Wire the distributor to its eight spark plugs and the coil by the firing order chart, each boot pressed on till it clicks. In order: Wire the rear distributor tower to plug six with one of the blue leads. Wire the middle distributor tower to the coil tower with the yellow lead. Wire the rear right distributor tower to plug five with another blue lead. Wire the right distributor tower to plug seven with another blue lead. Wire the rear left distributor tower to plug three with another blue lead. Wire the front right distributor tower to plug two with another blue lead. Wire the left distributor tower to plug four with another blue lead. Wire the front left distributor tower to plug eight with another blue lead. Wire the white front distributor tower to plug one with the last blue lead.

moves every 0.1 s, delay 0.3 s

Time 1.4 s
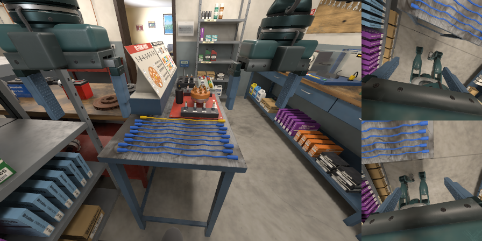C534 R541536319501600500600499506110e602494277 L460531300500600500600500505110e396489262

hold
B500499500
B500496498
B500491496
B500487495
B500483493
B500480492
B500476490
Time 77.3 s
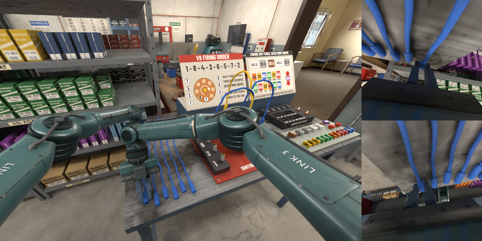C534 R471609302518586452594500535014e535542313 L432609413477571567405500467014e425546307

R537464518504493502500e535473501 L500499482491493497500
R539466519504492502500 L502500481491493496500
R540468518505492502500 L503501480491493495500
R540469519505492502500 L504500479490492495500
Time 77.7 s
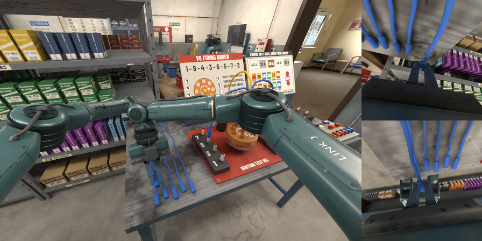C534 R484592309519589458590500543014e549531315 L431604407475578557408500460014e422541306

R541470519506492503500 L507498479489490494500
R542471519506492504500e538482490 L512496478489489493500
R542473519506493504500e537482487 L516494477489489492500
R540475519506493504500e535480483 L518493477488489492500
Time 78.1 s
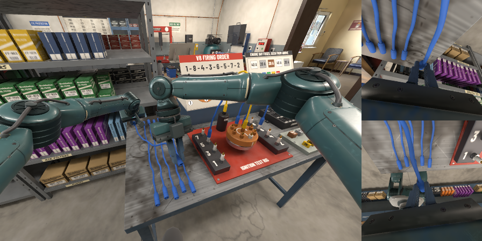C534 R501577317520592467584500553014e566522313 L433604398475587542414500449014e421539306

R539478518506493504500e533483482 L520492478488488491500
R538481516506493504500 L524489480489488490500
R536485515507493504500 L527488481490487490500
R535488514506494505500 L528488481491487490500
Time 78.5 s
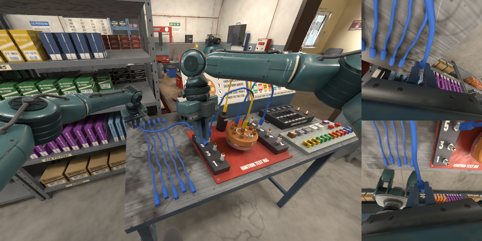C534 R518567325517596477579501562014e578516308 L439602389480595525423500437014e422537306

R534490514506494505500 L529489482491488490500
R533493513506494505500 L531489484491487489500e510496501
R532496512505494505500 L533490486493487489500
R533498512505494505500e524506483 L534491487494487489500
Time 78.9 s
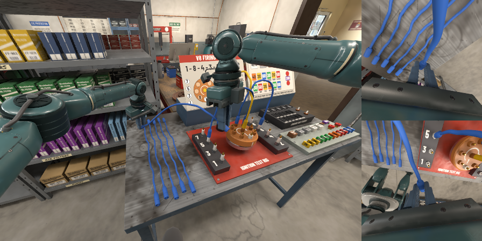C534 R536559333511599488571501570014e596515299 L452596379494600505438500421014e427535307

R534501512505493505500 L536494488493487488500
R534502512505493505500 L537495491494486487500
R534505513506493506500 L538495493495486488500
R532507513506493507500 L537496495496487488500
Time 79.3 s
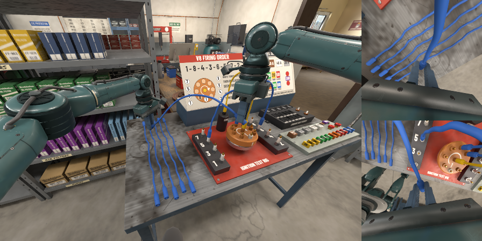C534 R551558339503600497564501577014e607519292 L467592373511599495455500411014e430535308

R531509513507493509500 L537496497497486488500e502501500
R530510514508493511500 L535496499498486488500
R528509514509493513500 L533494500499486488500
R525508515509494515500 L531494500499486489500
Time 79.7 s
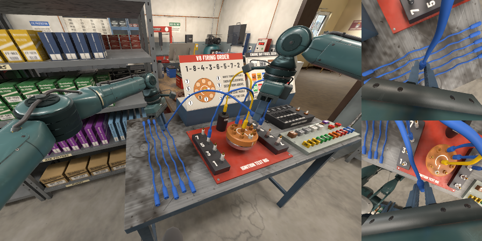C534 R565560344492600505555500584014e617526283 L484590370531595492476500403014e431537308

R521508515509495516500 L527493501499488490500
R519508514509496516500 L525492501500489490500
R517506513509496516500 L522492501501489491500
R514505513509497516500 L521492501501489492500e495497499
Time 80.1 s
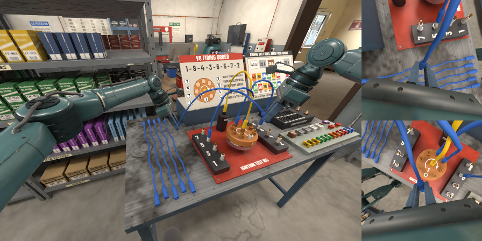C534 R577564351470594515546501589014e624534275 L499587370548588498497500400014e430538308

R512506514508497516500 L520493502501490492500
R510507515508497516500 L520493503501491492500
R506508515508498517500 L521495503501491493500
R502510516507498517500 L522497503502491493500
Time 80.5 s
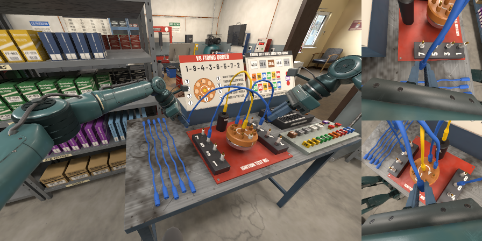C534 R584568357446581524540500591014e627539271 L509584371558581508514500401014e428538308

R494514518506498515500 L524501504502491494500
R486517518505498512500 L525506506501493495500
R483516515504499508500 L521510506501496497500e515504501
R483513510502500504500 L514510505501498499500
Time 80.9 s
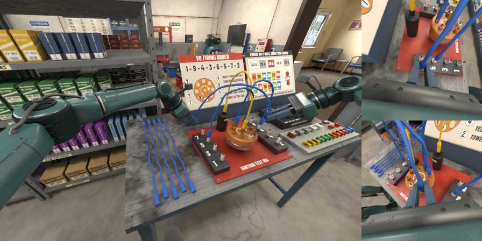C534 R585572364426561529537500593014e626544274 L518582372565574519528500404014e430539308

R489507505 L507505502
R496502501 L502502500
hold
hold
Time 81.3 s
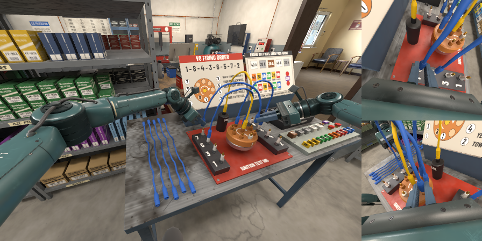C534 R578579370420551530535500594014e623548277 L526586374566571523533500406014e436541309

hold
hold
R500505500 L500503500
R500509499 L500507500500499499500
R499509500 L500508500
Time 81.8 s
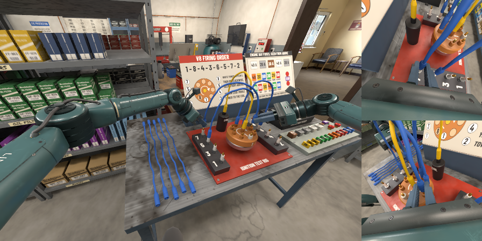C534 R578579370420551530535500594014e623548277 L527586374566571523533500406014e436541309

R500506500 L500506500
R500505500 L500505499
R500505500 L500505499
hold
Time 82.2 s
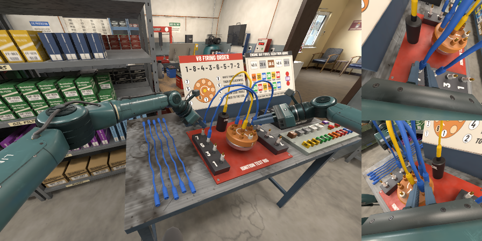C534 R577582370420551530535500594014e623549277 L527589374567571524534500406014e436543309

hold
hold
R501505500 L500505500
R501508500 L500508500
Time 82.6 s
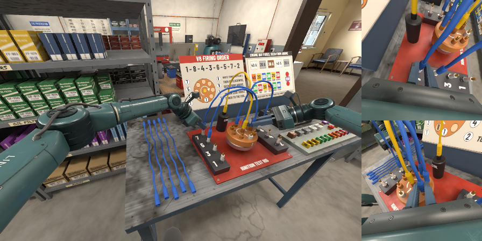C534 R577583370419551530535500594014e623549278 L527590374567570524534500406014e436544309

R501512501 L500512500
R501515501 L500514500
R501515501 L500514500
R501513501 L500513500
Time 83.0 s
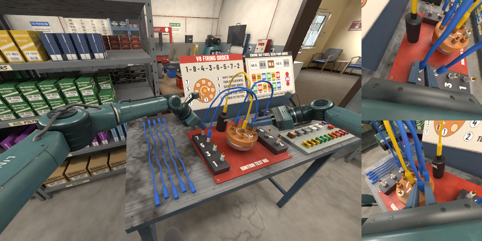C534 R578584370419550531535499594014e623550278 L527591375568569525534500406014e436545309

R501505500 L500505500
R501500500 L500500500
R501499500 L500499500
hold
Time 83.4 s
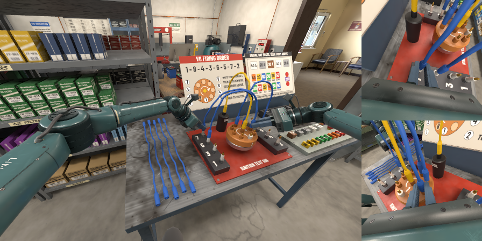C534 R577585370419550531535500594014e623550278 L527592374568569525534500406014e435546309

hold
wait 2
L500498500
hold
hold
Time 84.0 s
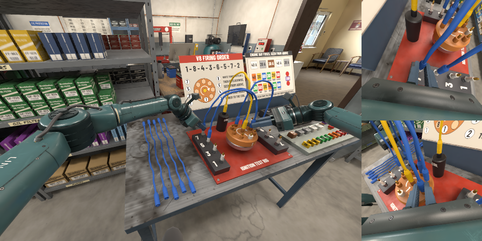C534 R577585369420551530535500594014e623550277 L526592374567571524534500406014e436545309

R501499500500500500510 L500498500501500500510
R501499500500500500509 L500498500501500500509
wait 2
R505497498 L496497498
R515490494 L489489496
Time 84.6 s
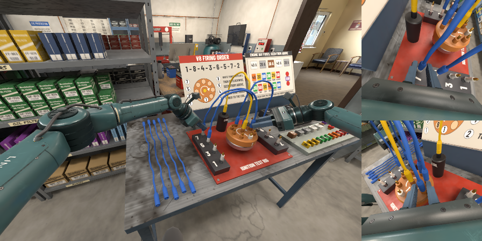C534 R578585370420551530535500594023e623550278 L526591374566571525534501406023e436545309

R526483490 L482481494e479485497
R535478486e507490489 L476475491e474481496
R534477483499500498500e507487487 L471473490499502501500e471482493
R525480481498500493500 L469476490498504504500
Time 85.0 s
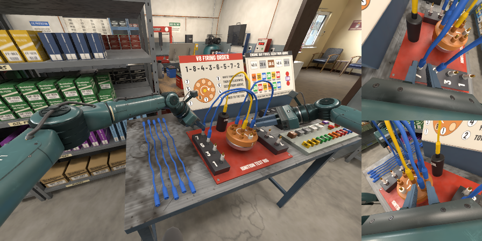C534 R582582368420551530535500594023e624549276 L523588373566571525534501406023e433543308

R513488481495501488500 L471485492497506507500
R499494483493502485500 L477495495497508508500
R489499485493502484500 L480502497497509510500
R484501486493502483500 L482505499497509511500
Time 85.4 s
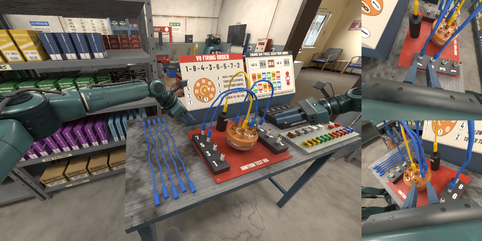C534 R595572361424558529536500593023e627544270 L510576369564574521531501405023e421535306

R482502486492502483500 L484507499498510511500
R479503486492503484500 L484509500499510512500
R475503486492503484500 L482510501499511513500
R473503485492504485500 L481509500499511513500e514494502
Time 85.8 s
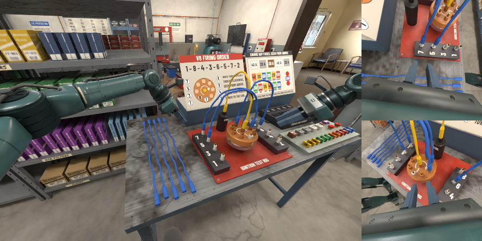C534 R591571354443578524539500592023e629541266 L502577367555583509517500402023e421533305

R471503485492505486500 L479508501500512514500
R471502486493505488500 L477507502501512514500
R469501487493505490500e491489517 L477507503501512514500
R467501487494506491500 L476506505502512514500
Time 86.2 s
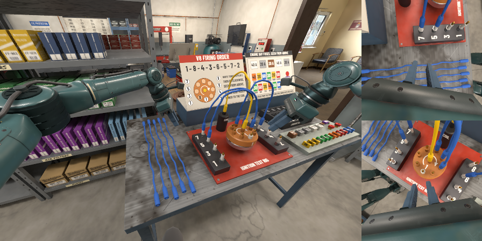C534 R578573346468593517545500589023e627538270 L492582368535593499497500400023e428531307

R466501487495507492500 L475505506502513513500
R466502487495507494500 L474504507503513513500
R465502488495507495500 L474505509504513513500
R465503487495507495500 L474504511505513512500
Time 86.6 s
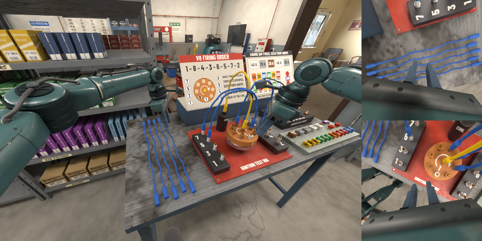C534 R564573340484598511554499584023e622534278 L481584370515599497478500402023e433530307

R464504487495507495500 L474505513505513512500e504496500
R464505486494507494500 L474506515505513512500
R464506485493508493500e469488528 L475507517506513512500
R464507484491508492500e467488527 L476508519507513511500
